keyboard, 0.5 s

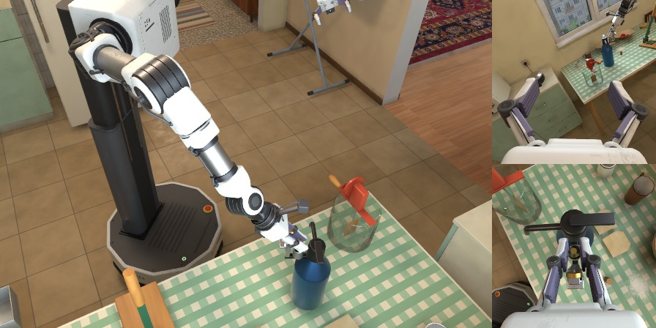R 141 909 617, 65 76 0, 0 0 -100, 16. L 311 697 1415, 11 7 -99, -91 40 -7, 96. Camera 1192, 0 71 70, 100 0 0

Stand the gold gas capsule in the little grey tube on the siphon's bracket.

R> f4 s1 z16
